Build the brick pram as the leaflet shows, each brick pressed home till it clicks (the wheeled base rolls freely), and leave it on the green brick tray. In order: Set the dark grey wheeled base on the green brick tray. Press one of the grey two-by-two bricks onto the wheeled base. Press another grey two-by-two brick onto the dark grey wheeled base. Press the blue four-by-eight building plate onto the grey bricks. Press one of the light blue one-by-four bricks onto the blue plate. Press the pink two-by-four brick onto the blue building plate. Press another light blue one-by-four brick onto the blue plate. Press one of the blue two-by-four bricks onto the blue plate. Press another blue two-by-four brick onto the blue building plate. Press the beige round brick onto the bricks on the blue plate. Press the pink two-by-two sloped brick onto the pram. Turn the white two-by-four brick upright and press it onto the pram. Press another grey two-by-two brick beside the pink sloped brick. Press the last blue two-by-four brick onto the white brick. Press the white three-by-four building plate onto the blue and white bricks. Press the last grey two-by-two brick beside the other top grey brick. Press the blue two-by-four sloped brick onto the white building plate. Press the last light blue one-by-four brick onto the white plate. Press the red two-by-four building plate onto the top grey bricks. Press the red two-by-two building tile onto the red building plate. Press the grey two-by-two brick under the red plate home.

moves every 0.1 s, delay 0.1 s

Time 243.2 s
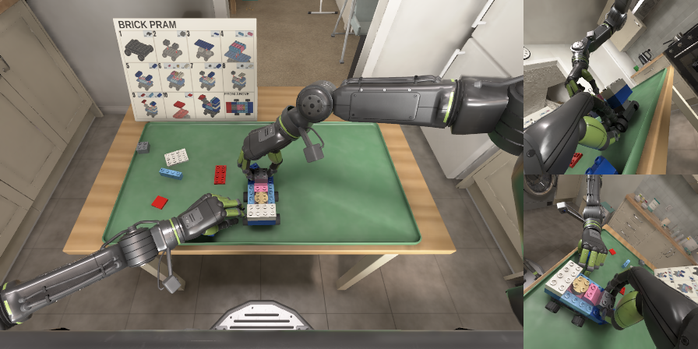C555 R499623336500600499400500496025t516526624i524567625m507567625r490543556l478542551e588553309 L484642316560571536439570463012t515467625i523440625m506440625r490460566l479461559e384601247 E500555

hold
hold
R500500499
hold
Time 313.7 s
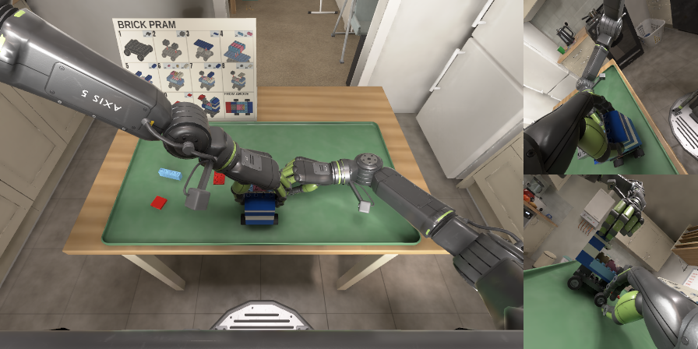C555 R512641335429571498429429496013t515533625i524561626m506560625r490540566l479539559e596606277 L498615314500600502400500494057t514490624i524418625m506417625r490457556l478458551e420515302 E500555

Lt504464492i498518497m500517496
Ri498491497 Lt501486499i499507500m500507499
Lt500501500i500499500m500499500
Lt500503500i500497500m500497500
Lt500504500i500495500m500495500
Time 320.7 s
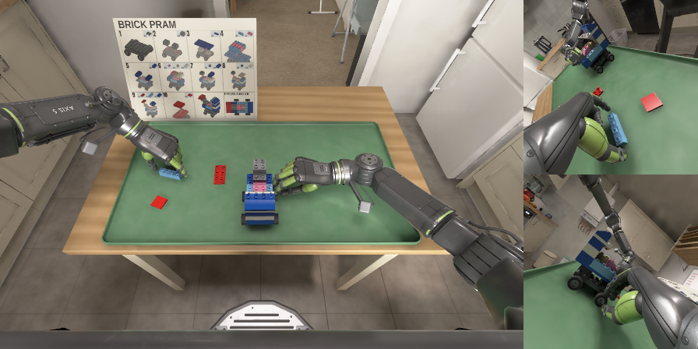C555 R512641335429571498429429497013t515533625i524561625m506561625r490540566l479539559e596606277 L433643351500600500403500526054t515501624i515406626m506457574r490460566l479461560e395561297 E500555

L500500499
hold
hold
Ri498492497m500500501 L501499499
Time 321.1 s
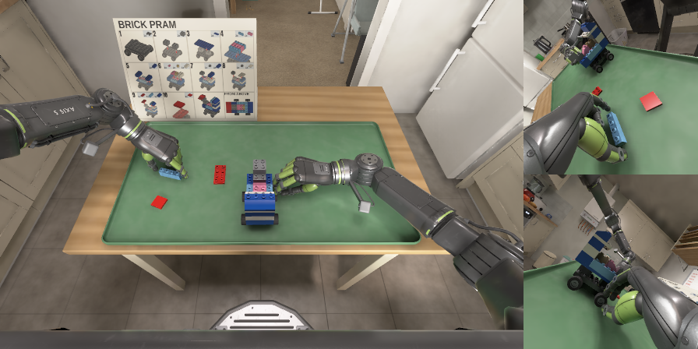C555 R512641335429571498429429497012t515533625i525560626m506561625r490540566l479539559e596606277 L433643352500600500403500526054t515501624i515406626m506457574r490460566l479461560e395561298 E500555

Lt500495500i500504500
hold
Lt500495500i500504500
Rm499500500 Lt500495500i500504500
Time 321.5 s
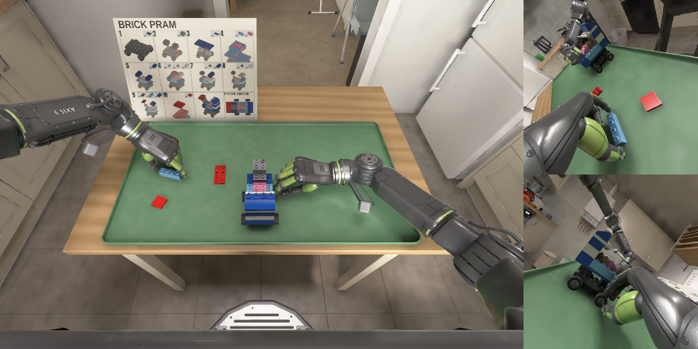C555 R512641335429571498429429497012t515533625i524560625m506560626r490540566l479539559e596606277 L433643351500600500403500526047t515496624i515410626m506457574r490460566l479461560e395561298 E500555

Rm499500499 Li500504500
Lt500496500i500504500
Ri498492497 Lt500496500i499504500
Rm501500500 Lt500496500i499504500
Lt500501500i500501500
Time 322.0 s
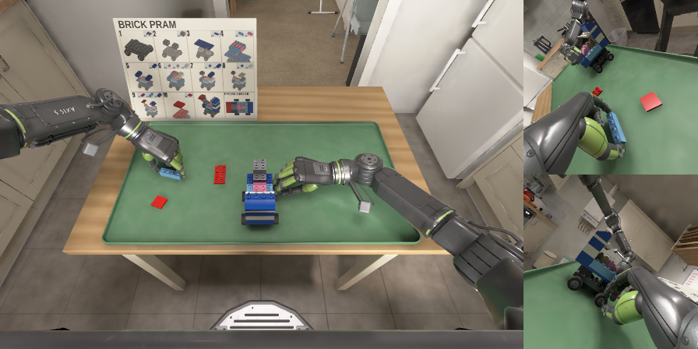C555 R512641335429571498429429497012t515533625i523560625m505560625r490540566l479539559e596606277 L433643351500600500403500526040t515491624i515415626m506457574r490460566l479461560e395561298 E500555

Lt500491500i501510500m500500499r500500499l500500499
Lt501481498i502519498m500500497r500500497l501500497
Lt502474497i502524497
L500497499m500500497r500500497l501499497
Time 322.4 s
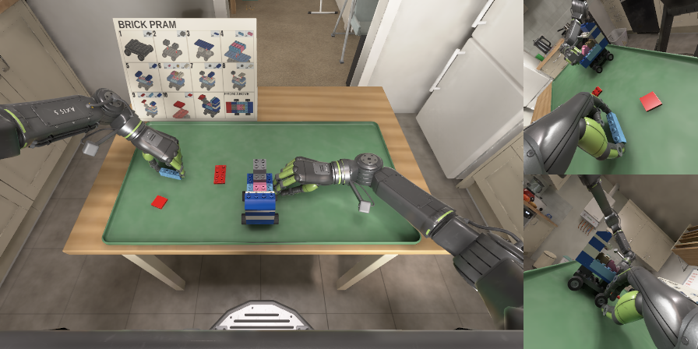C555 R512641335429571498429429497012t515533625i523560625m506560625r490540566l479539559e596606277 L433643351500600500403500526038t515490624i515417626m506457572r490460564l479461558e395561298 E500555

L500490499t501474496i502525496m500500497r500500497l501500497
L501480499m500500497l500500498
Ri500493498m500501501 L501465499500499500500t502474496m500500497r500500497l500500498
L500451499500498500500
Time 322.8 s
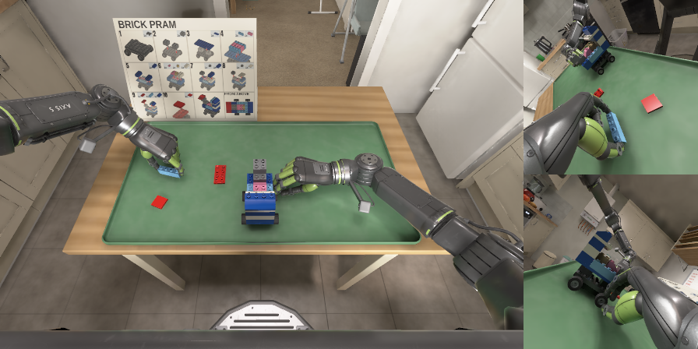C555 R512641335429571498429429497012t515533625i523560625m506560625r490540566l479539559e596606277 L433638351500600500403500525037t514489625i515417626m506457568r490460561l479461555e393556296 E500555

L501441499500497500500m500500497r500499497l500499498
Rm500501500 L504438497500496500500e491467490
L512440494500495500500
L523449488499495500500m500499498r499499498l500499498
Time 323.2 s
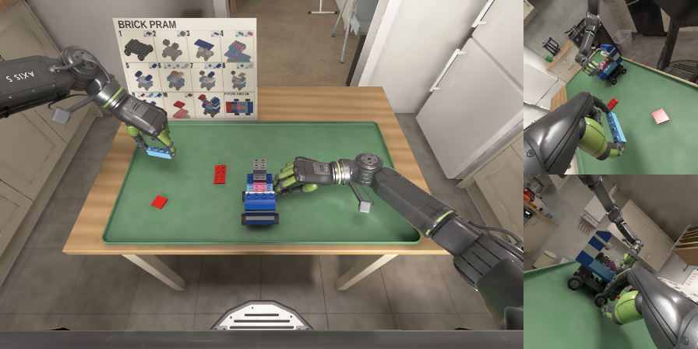C555 R512641335429571498429429496012t515533625i524560625m506560625r490540566l479539559e596606277 L434612351500600501402499520037t515489625i515417625m506457565r490459558l479460553e388542291 E500555

L539470480499494500500
Ri498493498 L552490473500494500500
L558498470500494500500m500499499r500498499
L558499470500494500500
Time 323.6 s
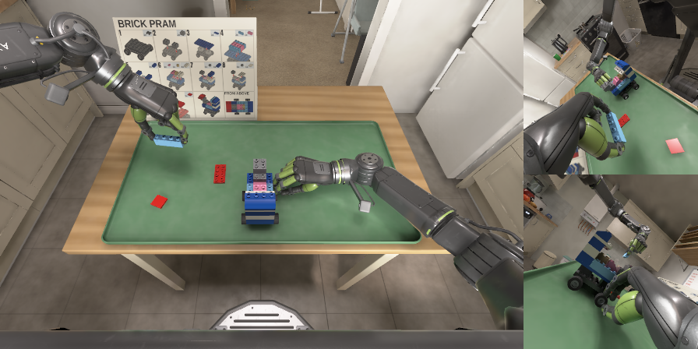C555 R512641335429571498429429496012t515533625i524560625m506560625r490540566l479539559e596606277 L452602342499600500401499512038t515489625i515417625m506456563r490459556l478459551e388536289 E500555

Rm500501500 L558499470500494499500
L557499470500494499500
L557499470500495499500e529477517
L556500471500496499500
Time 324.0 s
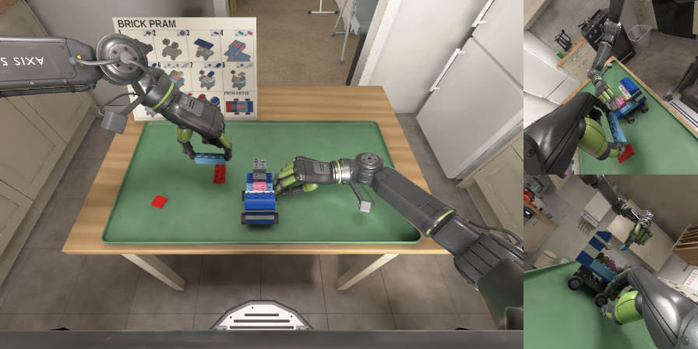C555 R512641335430571498429429496012t515533625i524560625m506560625r490540566l479539559e596606277 L477602330499600501400499503038t515489625i515417625m506455563r490457556l478459551e397528295 E500555

L551501474500496500500
L541504478500497500500
Ri498492498m500499500 L523509487
Rm500499500 L508512495500499499500
